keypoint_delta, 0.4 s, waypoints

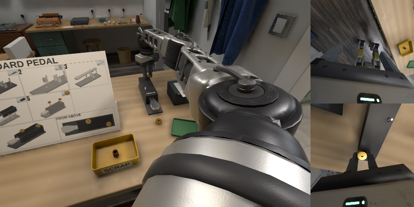R -39 375 675, 0 100 0, -73 0 -69, 26. L -367 134 -73, 0 100 0, 48 0 87, 110. Base. Head -61 40. Camera 449, 0 64 77, 100 0 0

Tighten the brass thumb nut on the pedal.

R500500500503500464498500537 B500500500
